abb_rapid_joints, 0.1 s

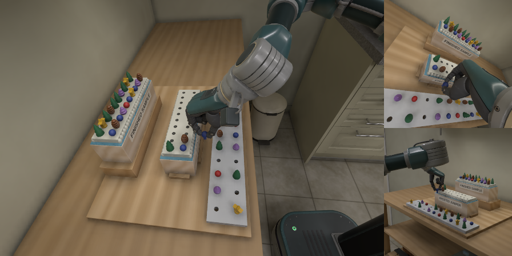R joints 108 49 -108 115 -119 83 -85, 553 -168 140, 1 0 -100, 90 -44 1, 4, tips 15 32 124, 16 58 125, 6 44 66, -10 40 58, -21 40 53. Torso joints 667. Camera 549 145 518, 7 -66 -75, -100 1 -10
MoveAbsJ [108.4,48.7,-107.5,114.8,-118.6,83.3,-85.1], vmax, fine, tool0;
g_MoveTo 4.0;
Set_thumb [15.0,32.1,124.1];
Set_index [16.1,57.8,125.3];
Set_middle [6.5,44.3,66.4];
Set_ring [-9.7,40.3,58.2];
Set_little [-21.3,40.1,53.0];
Set_torso [666.6];

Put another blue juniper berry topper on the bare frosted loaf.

MoveAbsJ [108.7,47.6,-106.5,106.6,-116.8,81.3,-91.2], vmax, fine, tool0;
g_MoveTo 0.0;
Set_thumb [16.1,43.3,120.5];
Set_index [17.6,48.1,122.2];
Set_middle [6.5,44.3,63.4];
Set_ring [-9.7,41.1,56.6];
Set_little [-21.3,41.1,51.0];
